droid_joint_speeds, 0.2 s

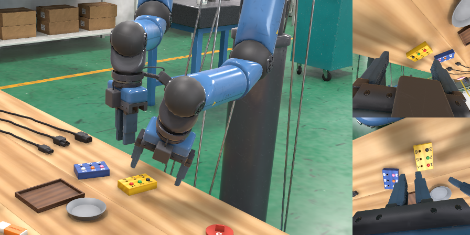R joints -46 27 71 0 -99 47, 442 153 114, 0 -1 -100, 3 100 -1, 19. L joints 23 11 85 25 -112 22, 442 278 83, -12 -48 -87, 66 -69 30, 89. Torso joints 770. Camera 1088 1144 579, -59 -74 -33, -79 61 5

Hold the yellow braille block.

[-0.05, -0.01, 0.00, 0.00, 0.01, 0.05, 0.80, 0.09, 0.06, -0.28, 0.38, -0.03, 0.54, 0.05, 0.000]
